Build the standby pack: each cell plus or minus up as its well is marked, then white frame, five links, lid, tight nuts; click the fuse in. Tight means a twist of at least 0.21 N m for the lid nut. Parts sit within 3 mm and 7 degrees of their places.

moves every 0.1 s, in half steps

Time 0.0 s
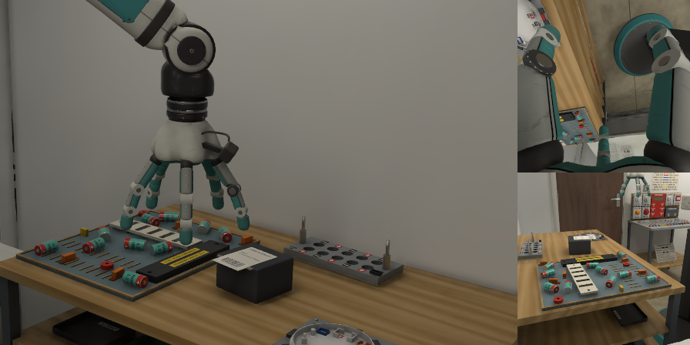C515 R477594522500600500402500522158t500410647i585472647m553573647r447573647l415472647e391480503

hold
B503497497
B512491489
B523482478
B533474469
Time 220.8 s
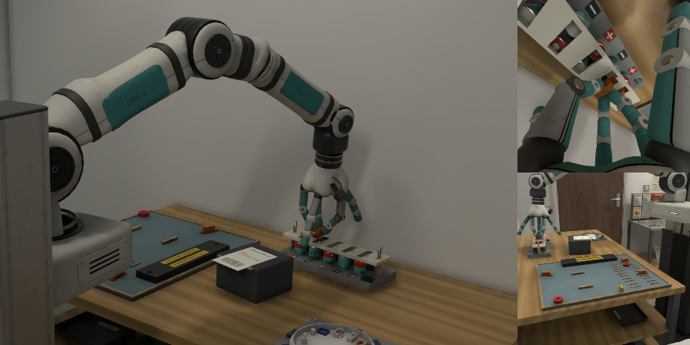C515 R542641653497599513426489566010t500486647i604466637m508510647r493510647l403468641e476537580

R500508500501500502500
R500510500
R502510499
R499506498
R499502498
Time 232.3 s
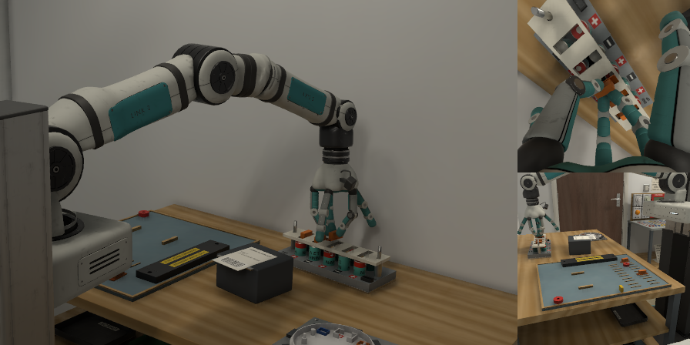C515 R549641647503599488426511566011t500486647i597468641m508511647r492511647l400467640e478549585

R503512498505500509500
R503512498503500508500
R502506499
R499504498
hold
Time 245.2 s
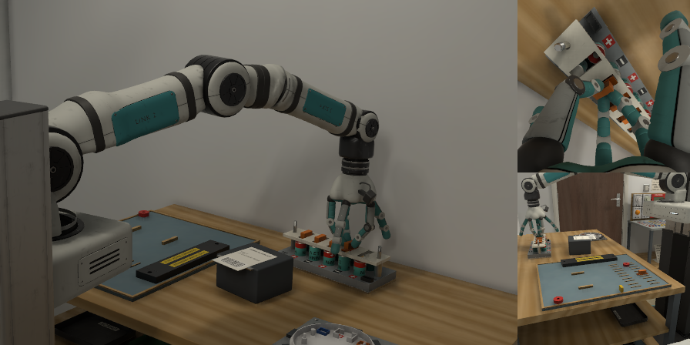C515 R557645641498600493426503567011t500486647i598468641m507511647r492511647l403469641e484553581

R499500493512500503500
R499500496510500503500
R499500496507500502500
hold
R499498498
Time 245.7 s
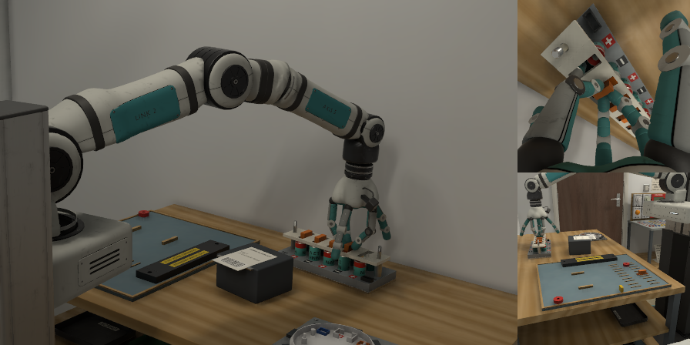C515 R557645640496600501426496567011t500487647i598468641m507511647r492511647l403469641e484550578

hold
hold
R497498500t500504498m499497498r501497499
R497500500t500501500m500499500r500499500
Rt500499500m500501500r500501500
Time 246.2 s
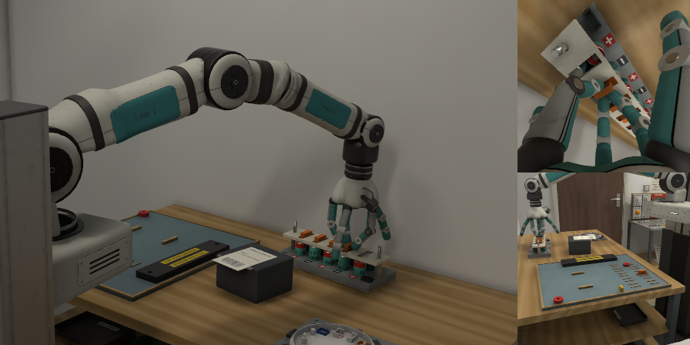C515 R557645640496600501426496567011t500486647i598468641m507511647r492511647l403469641e484550578

R499496498
Rt500499500m501501500r499501500
R496490498t500499500
R482470496500508500500t500497500m502502500r498502500
R463450499500520500500t500495500i505498497m503504500r497504500l495498497
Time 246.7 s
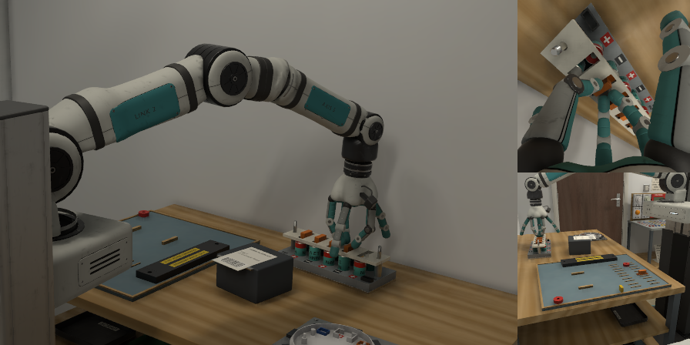C515 R555643640496600501428496569015t500484647i598468641m509513647r491513647l403469641e483547578

R430460499499538498500i510497493m503504500l490497493
R402480501497554500500i511496492r498503500l489496492
R386492501497564500500i509497492l490497492
R382496499497568500500i506498495l493498494
R379498499497568500500i504499496
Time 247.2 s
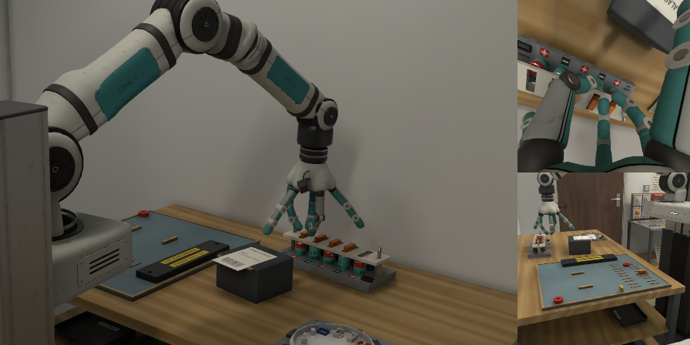C515 R530637641498600501470498595024t500480647i610464632m511516647r488516647l390464632e469524576

R380498500497570500500l498499498
R380498500497570500500l499499499
R380498500500568500500
R380498500500568500500
R382500499500570500500
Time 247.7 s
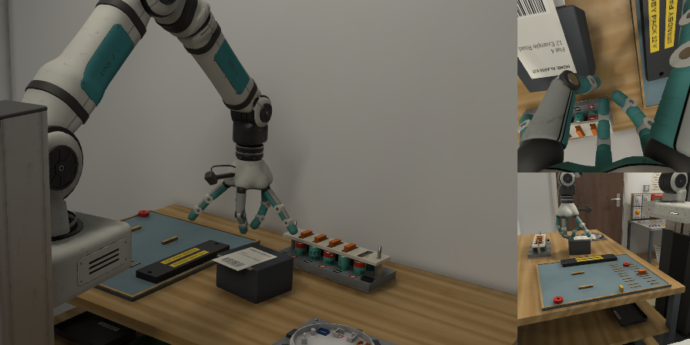C515 R497637641500600501535499594024t500480647i612464629m511517647r488516647l387463629e452511574

R383504501498570501500
R383508501498570501500
R382512499500568500500
R382514499501568502500
R385516499501568502500
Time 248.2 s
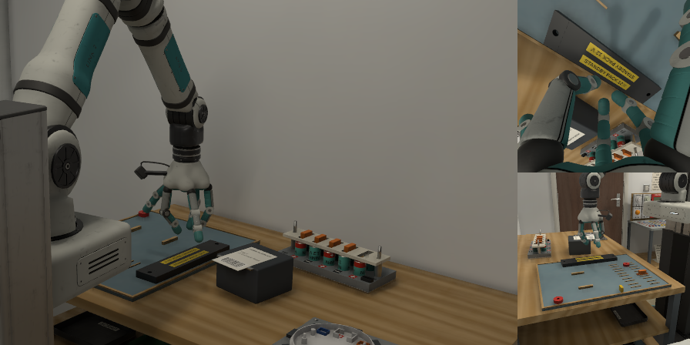C515 R464640642501600500585499553024t500480647i612464629m511517647r488516647l388463629e438505574

R385516499501568502500
R385518499501568502500
R385520499501568502500
R385520499500568503500
R385518499500570503500
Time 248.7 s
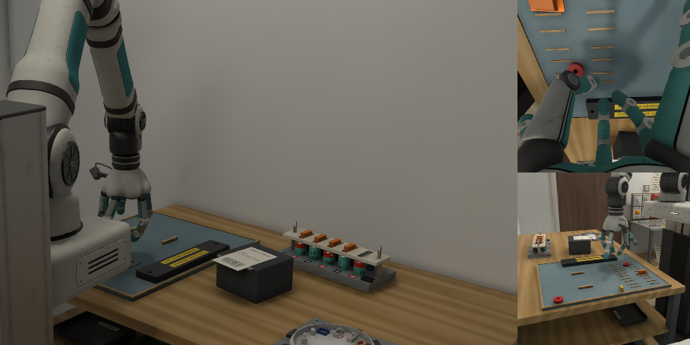C515 R432646642501600500600499491024t500480647i612464629m511517647r488516647l388463629e424505577

R386518498501568502500
R389518499501566502500
R405514499501556502500
R426510500501544502500
R458506498501526502500
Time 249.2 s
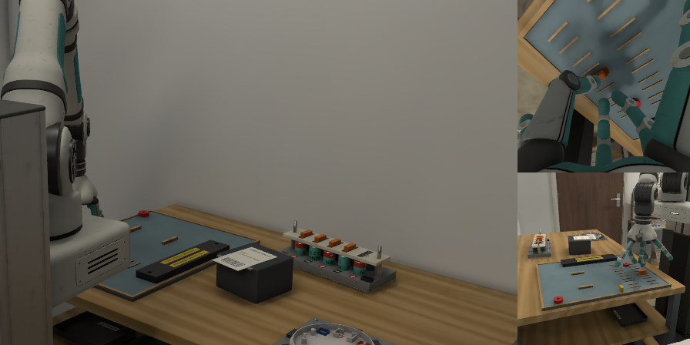C515 R404651643501600500579499439024t500480647i612464629m511517647r488516647l388463629e412507580

hold
R500498497
hold
hold
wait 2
R503498498
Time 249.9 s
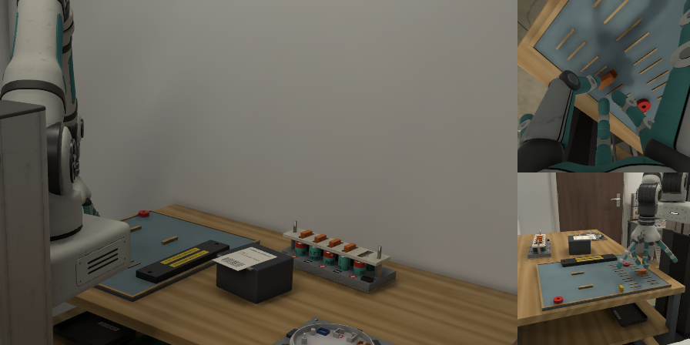C515 R402651643500600500577500436024t500480647i612464629m511517647r488516647l388463629e411508580

hold
hold
R503512495
R506524495500498500500
R505526496
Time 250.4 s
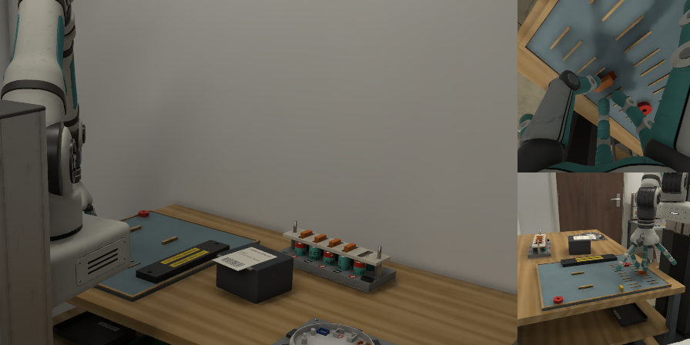C515 R403655642500600500578500437024t500480647i612464629m511517647r488516647l388463629e411509582

R503520498
R500512497
R500506497
hold
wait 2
Rt500504500m498496500r503496500
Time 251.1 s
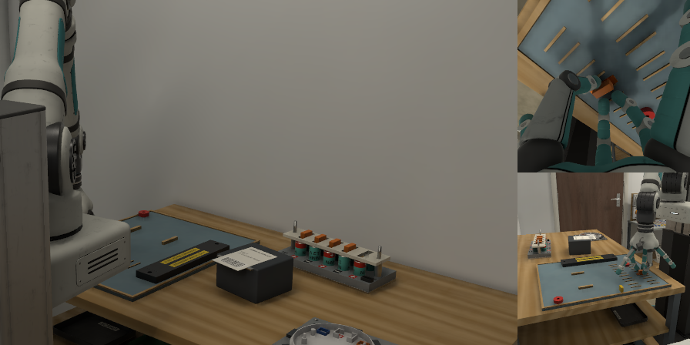C515 R403658642500600500578500437024t500480647i612464629m511517647r488516647l388463629e411511584

R500500497t500506500m497495500r503495500
Rr504495500
R500498497t500506499m496495499r504494499
Rt500503499m498497499r502497499
Rt500505497i498501502m497496497r503496497l504502504
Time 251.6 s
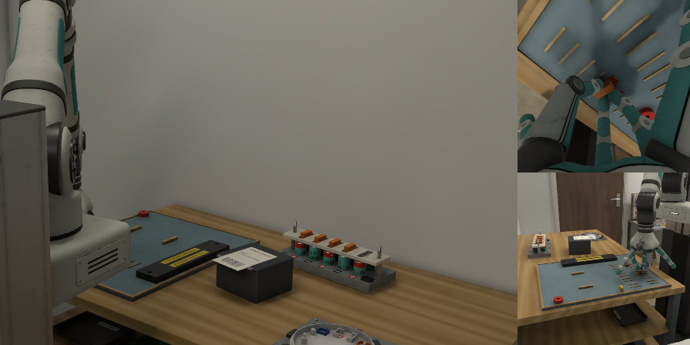C515 R403658642500600500578500437012t500486647i612464629m508511647r492511648l388463629e411511584

R502496499i496501504l506502505
R502492499t500506497i495501504m498496498r503496497l506502505
R500486497i494502505l506502505
R500478497i494502505r502496498l506502505
R500468497i494502504l506502505
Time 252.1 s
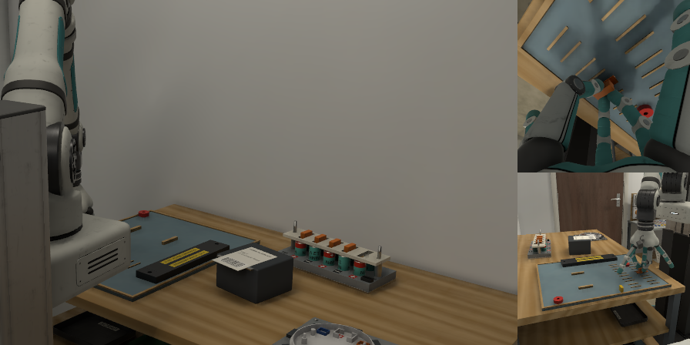C515 R403655642500600500578500437010t500486647i606466635m508511647r493511647l395466636e411509583

R500464497i494502504
R500474497i494502504l502501501
Rl499500499
Ri497501502l499500499
Rl502500501
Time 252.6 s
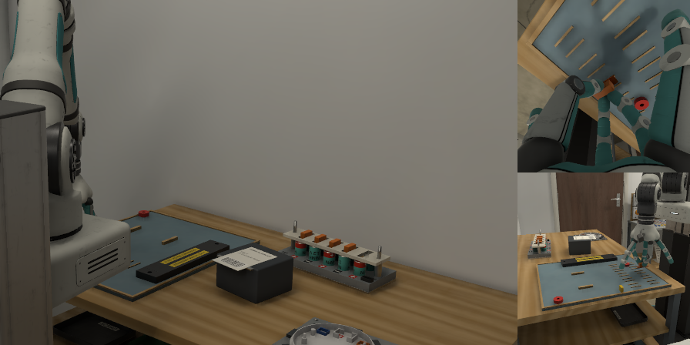C515 R403650642500600500578500437010t500487647i598468640m508511647r493511647l399467638e411507580

R503492498
R506464498
R515436496l502501501
R553436493
R593454492
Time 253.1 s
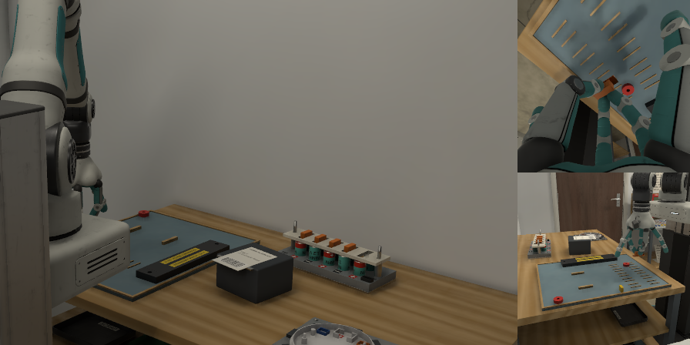C515 R411639641500600501578500437010t500487647i598468640m508511647r492511647l402468641e415502573

R613474492
R618488491
R618492491
R618492491499502498500
R621492491
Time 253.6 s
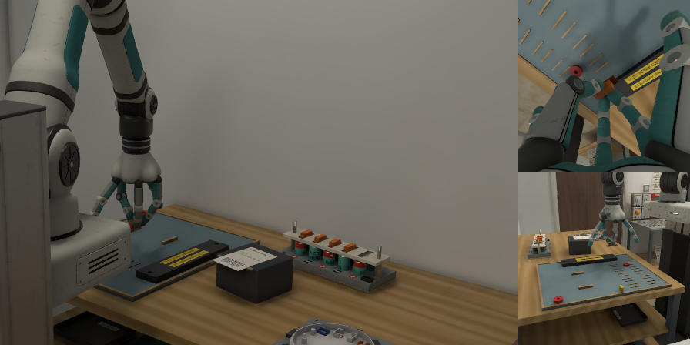C515 R443636640500600500577500436010t500487647i598468640m508511647r492511647l402468641e427500570

R621494491
R618494491
R618492491
R618494491
R619496492500502497500
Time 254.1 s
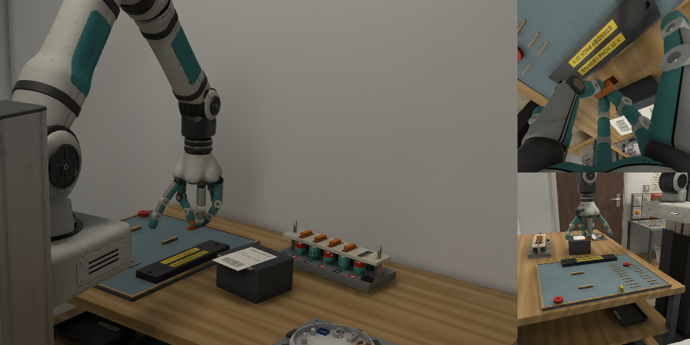C515 R476635638500600500577500436010t500487647i598468640m508511647r492511647l402468641e441503570

R621498491
R619498490499502496500r501495498
R618500491501502494500
R616502492499500493500
R618504491499500493500
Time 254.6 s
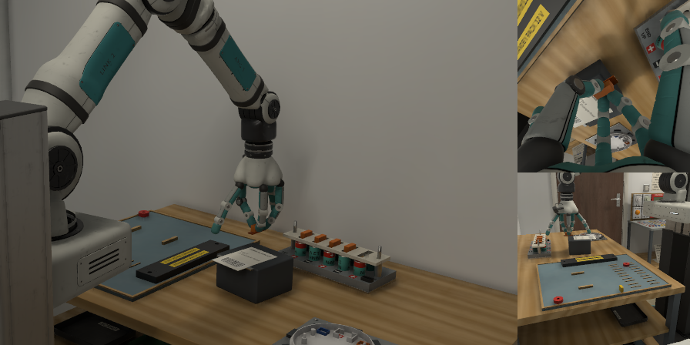C515 R509635636503600499576497435010t500486647i598468640m507511647r492511647l402468641e455510572

R618504491499502493500
R618504491499502493500
R616504492499500493500
R616504492501500494500
R616504492501500494500
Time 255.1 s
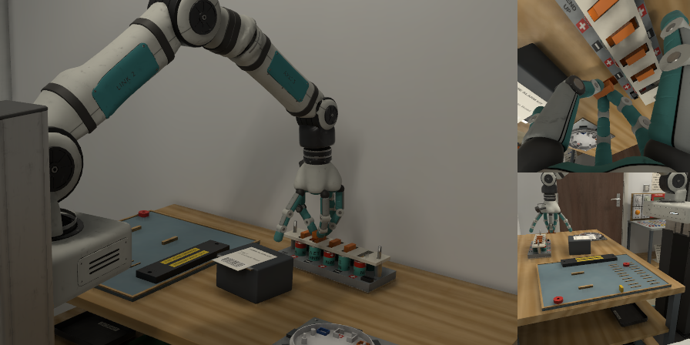C515 R542637634508600499575493435010t500486647i598468640m507511647r492510647l402468641e470523574

R615504491499502493500
R606504492499502493500
R579512494501500494500
R547520496
R520514499502500496500
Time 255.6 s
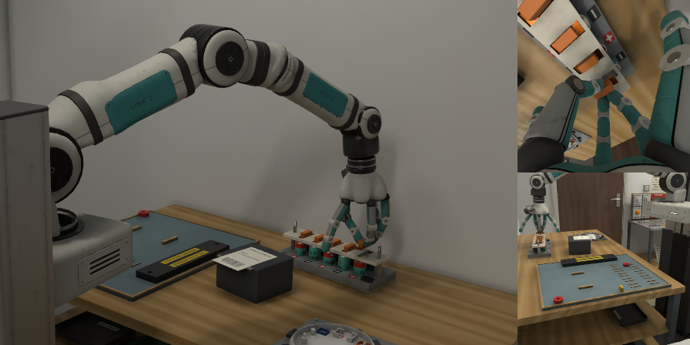C515 R564641633511599498575490434010t500486647i598468640m507511647r492510647l402468641e482540575

hold
R499496498
hold
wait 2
R496498498m499495498r502497498
R494498499
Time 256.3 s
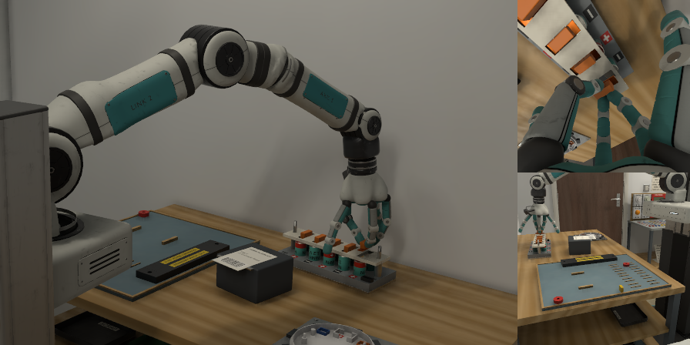C515 R564641633513599499574490434010t500486647i598468640m507511647r492511647l402468641e482540575

hold
hold
hold
R499504498498502494500
R498510501494502489500
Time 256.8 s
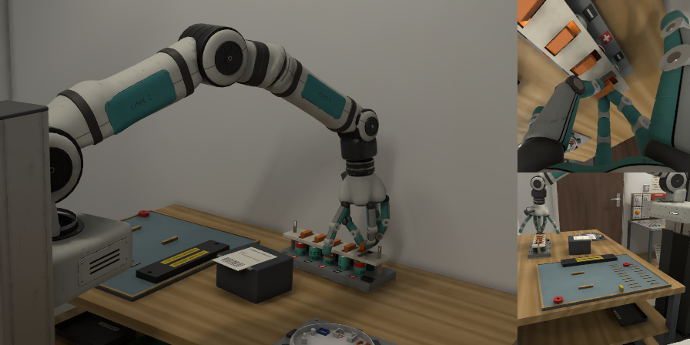C515 R564642633515599497574487434010t500486647i598468640m508510647r492511647l402468641e482540575

R498510501497502492500
R497508500
R499504498
R499502498
R496500498
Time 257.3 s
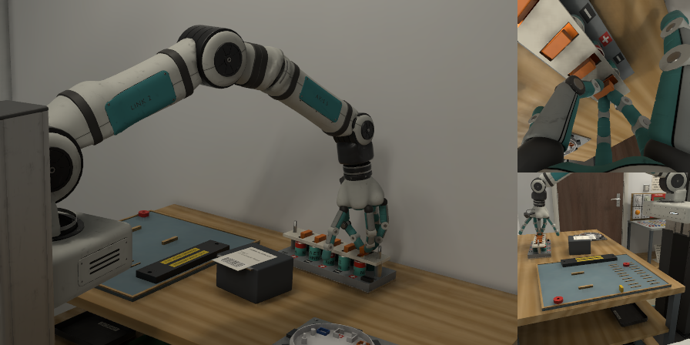C515 R564644633517598496573485433010t500486647i598468640m508510647r492511647l402468641e481540576

R496500498
R499500498501500504500
R502502499502500512500
R503502498501500514500m498496498r500496499
R503502498503500513500
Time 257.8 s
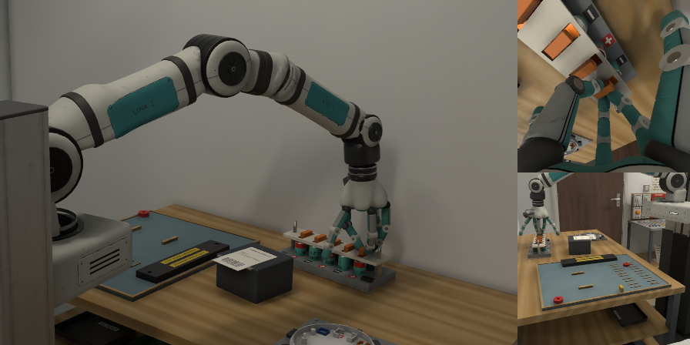C515 R564645633509600497574491433011t500486647i598468640m508510647r492511647l402468641e483544576

R502502496503500510500
R500500497
R499500498500500503500
hold
hold
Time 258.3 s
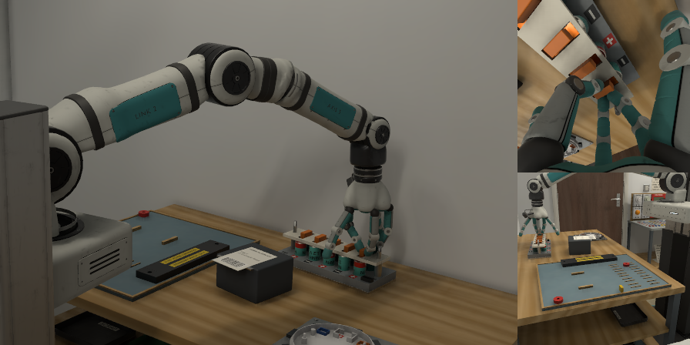C515 R565645633505600498574495433010t500486647i598468640m507511647r492511647l402468641e485548576

hold
Rt500503499m499498499r501498499
R497498500t500499500m500499500r500499500
Rm500501500r500501500
Rm501501500r499501500
R499496498t500499500r499501500
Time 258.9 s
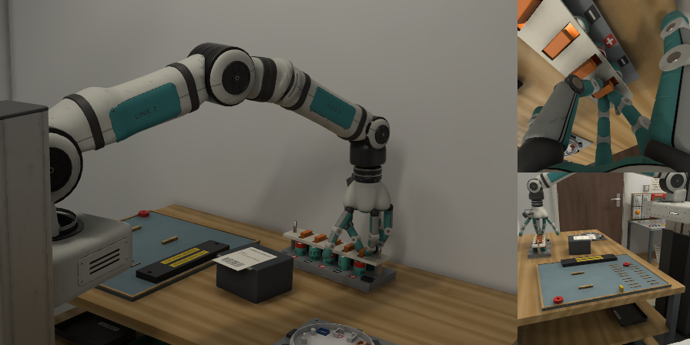C515 R565645633505600498574495433013t500485647i598468640m508512647r492512647l402468641e485548576

R498490497m501501500r498501500
R490466497t500495500i501500499m503504500r497504500l499500499
R476444501t500492500i508497495m505507500r495507500l492497495
R441448506501498502500t500490500i510497493m507509500r494509500l490497493
R406466510502496503500t500489500i509497493m507510500r493509500l489496492
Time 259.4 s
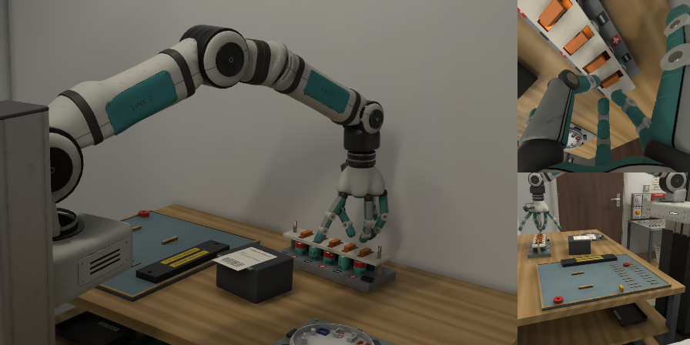C515 R558637634505600498575495434028t500477647i604466636m512517647r487517647l396466637e481538575

R391480510501496504500t500489499i508497494m507510500r493510499l492497493
R386488511501496504500t500489499i506498495m507510500r493510499
R387492513501496504500t500489500m508510500r493510500l497499497
R389494511501498504500t500489500m508510500r493510500
R389496511501496504500t500490500i501500499m507508500r494509500
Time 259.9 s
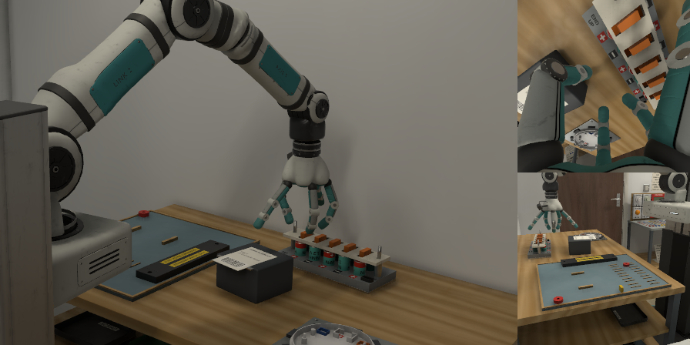C515 R528634638502600500577498436062t500460647i612464630m523532647r477531647l388463630e466519574

R389500511t500494500r496506500
R389506511500496503500m502503500
R389510511
R391514510501496502500
R391516510501496502500
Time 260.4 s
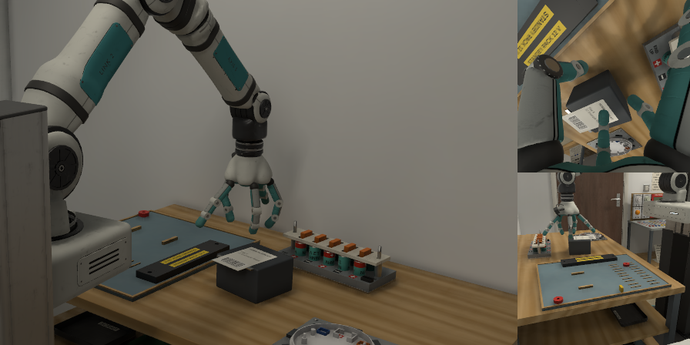C515 R497636641501600500579499439075t500454647i612464629m527537647r473537647l388463629e452510574

R391516510501496502500
R391520510500496503500
R401530510498496501500
R415540509
R447548504501498502500
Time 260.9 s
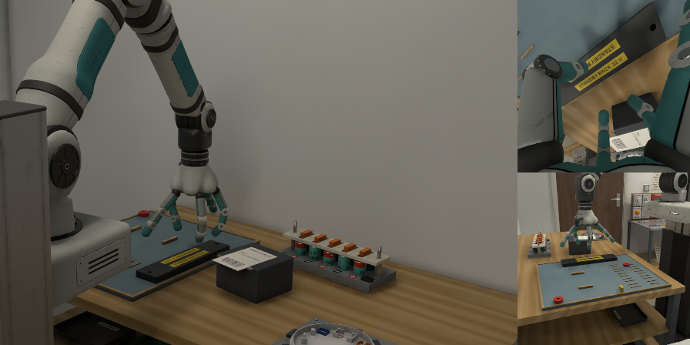C515 R469644645501600499581499442075t500454647i613464629m527537647r473537647l388463629e441509578

R482546499
R499528496
hold
R500498497
hold
